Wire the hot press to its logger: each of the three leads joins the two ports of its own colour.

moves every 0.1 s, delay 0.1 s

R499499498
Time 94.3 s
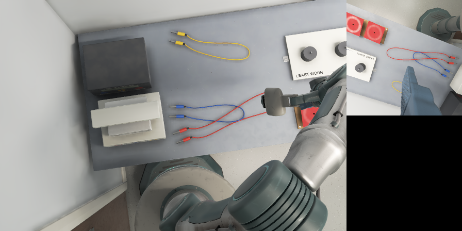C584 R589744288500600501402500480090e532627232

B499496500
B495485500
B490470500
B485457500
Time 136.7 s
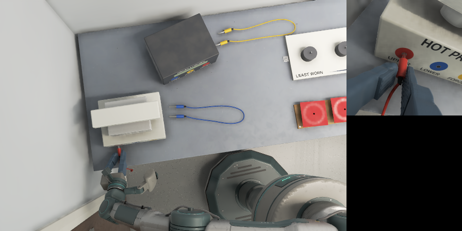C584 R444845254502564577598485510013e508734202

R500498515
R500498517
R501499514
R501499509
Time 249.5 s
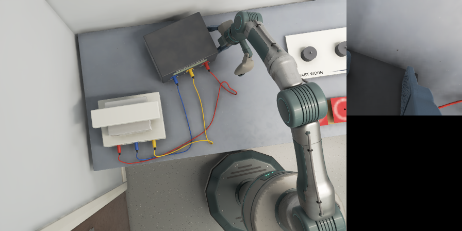C584 R539843358469595494543508410079e583733283

R471492492
R469493491
R468495491
R469496491
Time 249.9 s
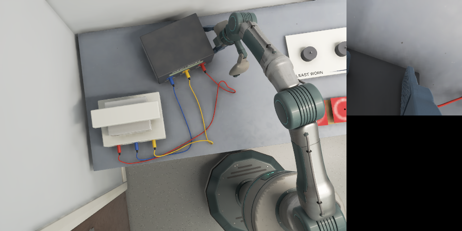C584 R534842358471596495542507409079e579733282

R470496492
R468497491
R468497490
R467498490
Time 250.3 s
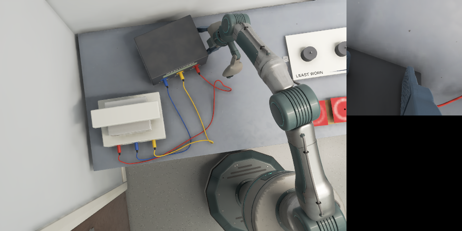C584 R527841356470595495541508409079e576734281

R468497491
R468498490
R468498490
R469498490
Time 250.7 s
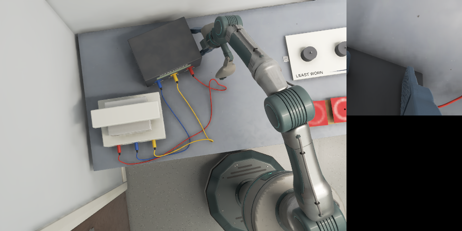C584 R522841355470595495541508409079e573734281

R468498489
R467499489
R466499488
R464499487
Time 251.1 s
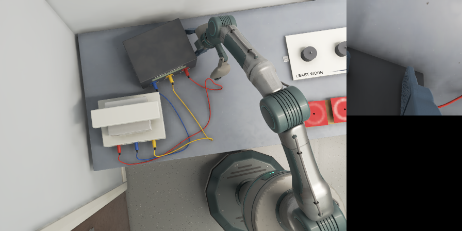C584 R517841355471596495542508410079e570737280

R462498487
R464498488
R467497488
R500499499499500500500
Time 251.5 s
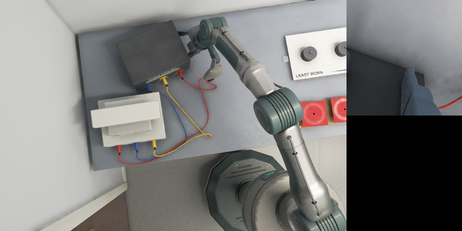C584 R511841353471596495543508410079e567737279

R501499499499500500500
hold
hold
hold
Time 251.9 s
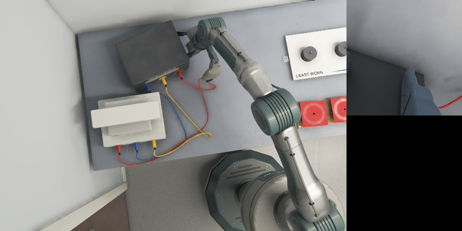C584 R510841353472596495542508410079e567738280

R504504492500497503500
R506507487499496504500
R503504488499497503500
R495498493
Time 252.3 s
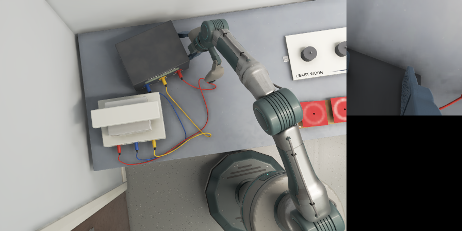C584 R512843351469595493545509411080e569736280

R489495495
R486494495
R483493495
R479491495
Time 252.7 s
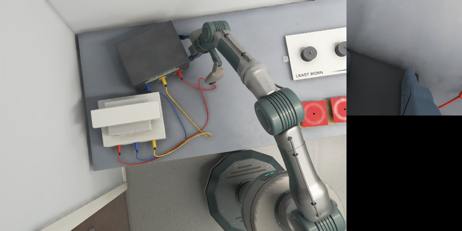C584 R511843350469595494543508410079e568736279

R475491494
R472492493
R470493492
R469493492
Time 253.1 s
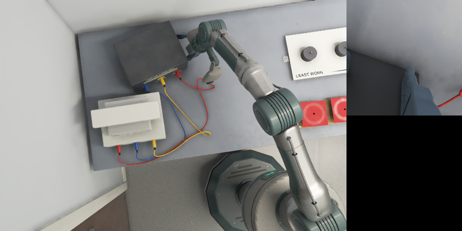C584 R509842351471596494543507410079e566737279

R468494492
R468495491
R467495491
R467495490
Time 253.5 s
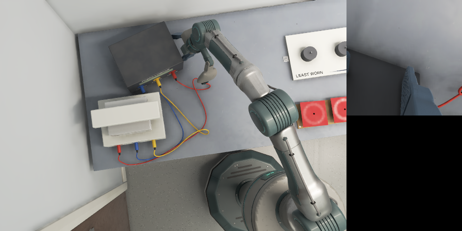C584 R504842350472596494544508411079e563740278

R465495489499499505500
R464494488
R499499498500500500500
hold
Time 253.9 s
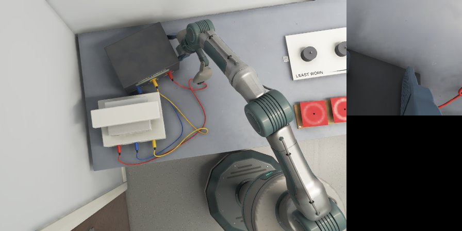C584 R501842350473596494545508411079e562741278

hold
hold
hold
hold
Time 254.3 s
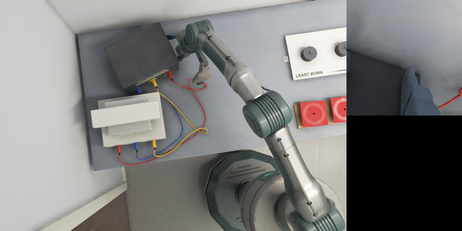C584 R501842350473596495545508411079e562740278

R499499498
hold
R501500497499499502500
R501503494499497504500
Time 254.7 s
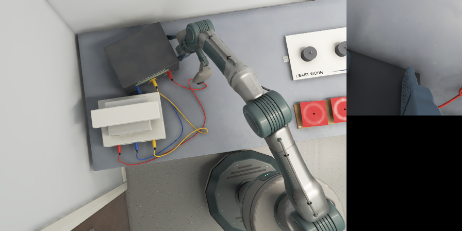C584 R501842350472596494545508411079e562741279

R498503493499496504500
R494500494
R490497495500499500500
R487496494
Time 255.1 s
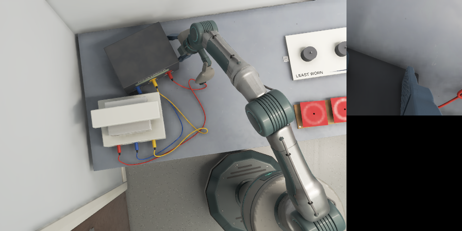C584 R501843350468595493547509412080e563740279

R483494494
R480493494499499501500
R476492493
R474491492
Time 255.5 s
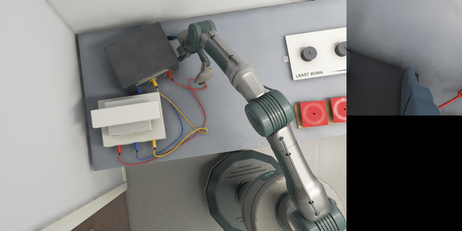C584 R501843350471595493547508412079e562741279

R471491491500500503500
R469491490
R468492490
R468492490
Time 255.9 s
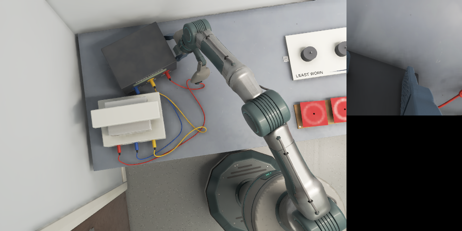C584 R498843350473596493547507412079e560743278

R468492489499501506500
R467492488
R467492488
R467492488
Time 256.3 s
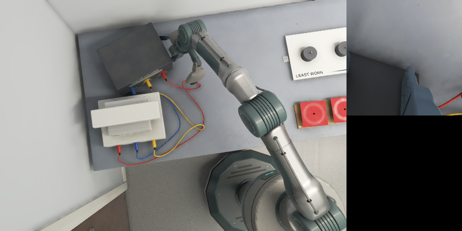C584 R494843350472596494546508412079e558745278

R467493488499501505500
R467494487
R467495487
R466496487
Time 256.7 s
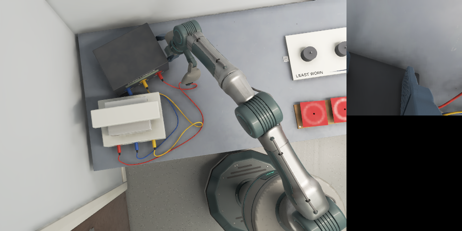C584 R489842349473596495545508411079e555748277

R468497487
hold
hold
hold
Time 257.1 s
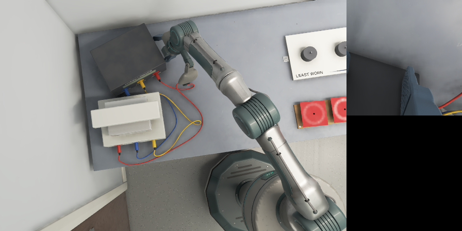C584 R487842349473596494545508411079e554750278

R476496487
hold
hold
R475496488
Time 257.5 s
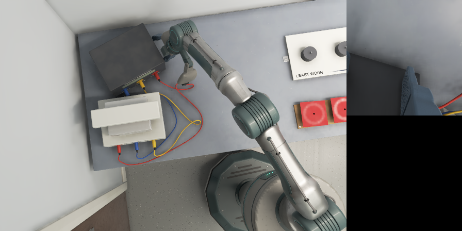C584 R487842350472596495545508411079e554750277

R473496489
R471496491
R470496491
R469496492
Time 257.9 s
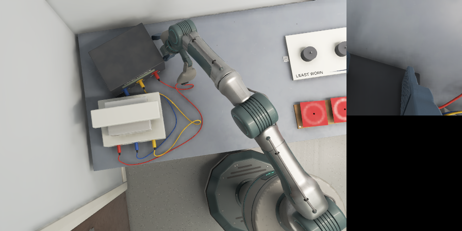C584 R486842350473596494546508411079e554752278

R468496492
hold
hold
hold
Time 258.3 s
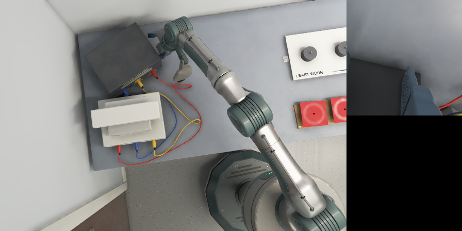C584 R482843353472596495545508411079e552757279

R490497490
R498497496498500504503
R506493502
R514487507498501503511
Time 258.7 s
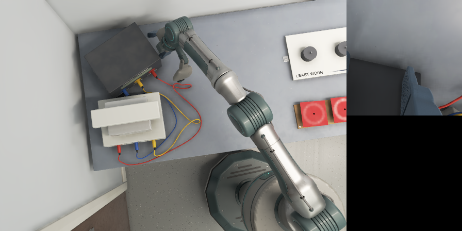C584 R482843353470595494546509411079e553757280

R521475510
R525467511499501502500
R526466505498505505500
R525468495496510509500
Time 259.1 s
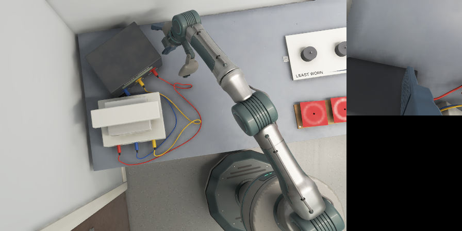C584 R488835356468595494545509411090e558753281

R525469487495514511500
R525469485495514511500
R524470485495514511500
R524470486494514511500
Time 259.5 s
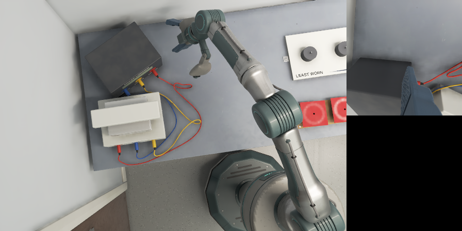C584 R498823353455589495527508404090e569732277

R524471485494514511500
R525470486495513511500
R524470485495513511500
R523472486495513510500
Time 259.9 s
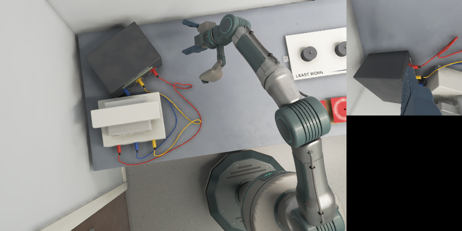C584 R508811348440580499507504400090e579716270

R515482491497508507500
R506492496
R500499500499500500500
hold
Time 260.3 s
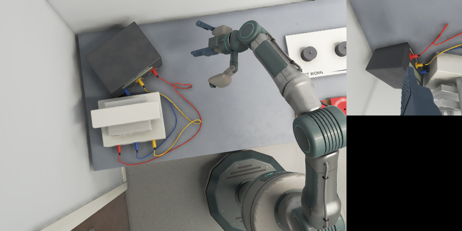C584 R514804344433574504494500400090e585708264

hold
hold
hold
R502498499
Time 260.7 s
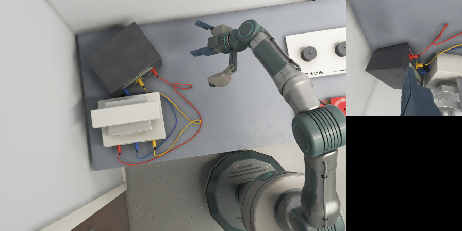C584 R514804345433574503494499400090e585708265

hold
R502498498
hold
hold
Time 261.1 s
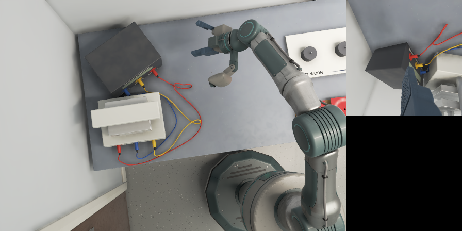C584 R514804344433574503494499400090e585708264

hold
hold
hold
hold
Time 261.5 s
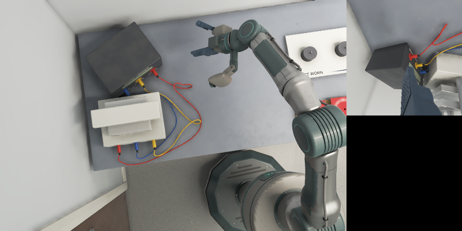C584 R514804344433574503494499400090e585708264

hold
hold
hold
hold
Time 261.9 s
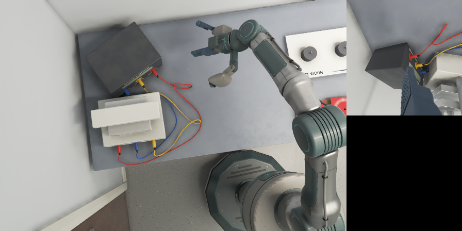C584 R514804344433574503494499400090e585708264

done
